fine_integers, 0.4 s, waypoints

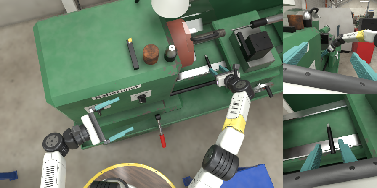R 888 -29 68, 50 50 -70, 71 -70 0, 42. L 396 224 371, 82 -56 -7, -56 -80 -21, 110. Camera 258 66 1275, 26 15 -96, 48 -88 0
88815,-2893,6841,-24505,-10235,-10195,4248,39583,22399,37055,19528,-8340,19394,11000

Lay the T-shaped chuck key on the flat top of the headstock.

89111,-2653,6455,-24527,-10185,-10230,4248,39540,22366,37049,19515,-8354,19403,11000
